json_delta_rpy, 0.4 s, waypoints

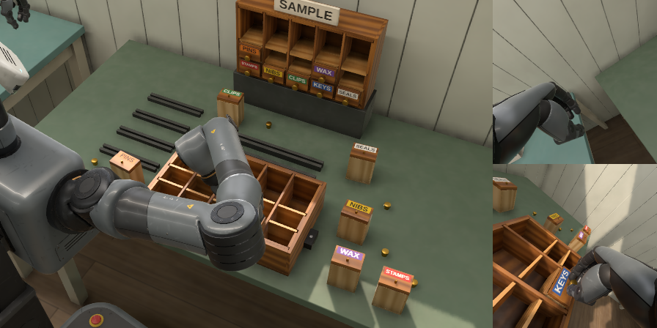R 353 -353 133, 0 -3 -100, 15 -99 3, 7, tips 17 36 123, 25 60 124, 6 59 124, -14 43 56. L 480 537 265, 0 0 -100, -97 -26 0, 20, tips 17 -29 124, 25 -65 125, 6 -65 124, -13 -40 66. Base. Camera -298 -806 1164, 56 39 -73, 57 -82 0

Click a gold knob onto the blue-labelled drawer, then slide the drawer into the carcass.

{"right": {"position": {"x": 0.0, "y": -0.4, "z": -5.2}, "rotation": {"roll": -0.5, "pitch": -0.3, "yaw": 0.0}, "grip": 0.13, "thumb": {"thumb_x": 0.1, "thumb_y": -3.0, "thumb_z": 0.5}, "index": {"index_x": 0.1, "index_y": 3.0, "index_z": 0.2}, "middle": {"middle_x": 0.0, "middle_y": 3.0, "middle_z": 0.0}, "ring": {"ring_x": 0.2, "ring_y": 0.1, "ring_z": 0.0}}, "left": {"position": {"x": -0.1, "y": 0.2, "z": -0.1}, "thumb": {"thumb_x": 0.1, "thumb_y": 0.7, "thumb_z": 0.0}, "index": {"index_x": 0.2, "index_y": -0.2, "index_z": 0.0}, "middle": {"middle_x": 0.0, "middle_y": -0.1, "middle_z": 0.0}, "ring": {"ring_x": -0.1, "ring_y": -0.3, "ring_z": 0.0}}}
